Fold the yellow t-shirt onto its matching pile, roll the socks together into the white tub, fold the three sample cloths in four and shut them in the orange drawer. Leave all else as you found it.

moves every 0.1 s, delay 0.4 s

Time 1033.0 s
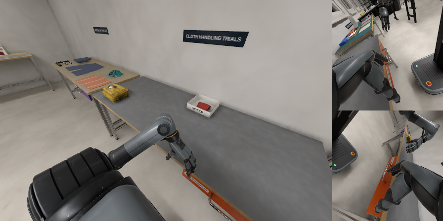C538 R598637220529591530428500569096t517487622i529606623m506607624r482607621e565562120 L521630310493599489416500555096t516513622i529394623m506393625r482393621e435616293 E542538

hold
hold
hold
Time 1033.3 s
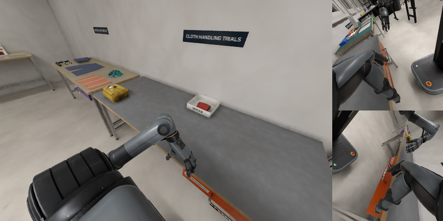C538 R598637220529591530428500569096t517487622i529606623m506607624r482607621e565562120 L521630310493599489417500555096t516513622i529394623m506393625r482393621e435616293 E542538

hold
hold
hold
hold
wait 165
done
